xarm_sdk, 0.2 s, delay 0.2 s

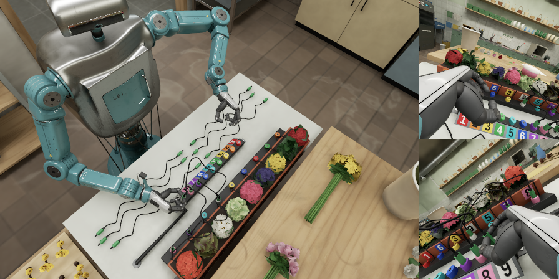R 563 -111 919, 42 88 -22, 91 -42 3, 2, tips 18 34 107, 18 57 108, 7 45 63. L 495 194 1026, 37 -79 -49, -91 -42 0, 12, tips 17 -28 107, 17 -66 108, 7 -44 74. Base. Camera 808 -325 1945, -30 40 -87, 74 67 5
right.set_servo_cartesian([562.5, -111.4, 918.7, 172.8, -77.4, 72.2])
right.set_gripper_position(17)
right.move_thumb(18.2, 33.8, 106.7)
right.move_index(18.4, 56.8, 108.0)
right.move_middle(6.5, 44.7, 62.7)
left.set_servo_cartesian([494.9, 193.6, 1026.3, -179.6, -60.4, -65.3])
left.set_gripper_position(108)
left.move_thumb(17.5, -27.7, 106.6)
left.move_index(17.3, -65.9, 107.8)
left.move_middle(6.7, -43.8, 73.9)
base.move(0.0, 0.0, 0.0)

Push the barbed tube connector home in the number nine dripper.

right.set_servo_cartesian([558.9, -118.3, 906.8, 176.1, -76.8, 68.6])
right.set_gripper_position(0)
right.move_thumb(18.1, 49.1, 98.3)
right.move_index(22.5, 40.9, 96.9)
right.move_middle(6.5, 44.3, 63.0)
left.set_servo_cartesian([495.6, 192.9, 1026.3, -179.7, -60.4, -65.3])
left.move_thumb(17.8, -27.6, 106.5)
left.move_index(17.2, -66.4, 107.7)
left.move_middle(6.6, -43.9, 74.1)
base.move(0.0, -0.1, 0.0)
